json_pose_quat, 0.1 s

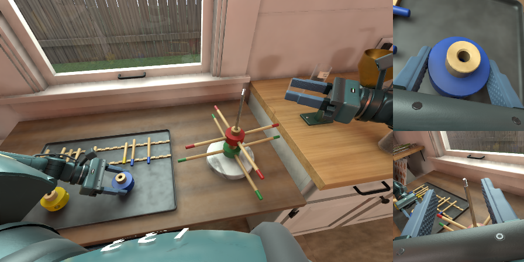R 543 -55 376, 19 98 -7, 98 -19 0, 56. L 314 377 45, 41 -69 -60, -86 -51 0, 67. Base. Head 21 45. Camera 105 29 613, 66 25 -71, 36 -93 0
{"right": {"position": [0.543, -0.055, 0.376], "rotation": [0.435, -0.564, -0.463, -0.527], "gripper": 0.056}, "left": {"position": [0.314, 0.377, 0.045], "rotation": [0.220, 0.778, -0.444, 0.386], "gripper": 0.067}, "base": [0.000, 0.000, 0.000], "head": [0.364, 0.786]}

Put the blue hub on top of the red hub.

{"left": {"position": [0.314, 0.377, 0.049], "gripper": 0.055}, "head": [0.361, 0.785]}
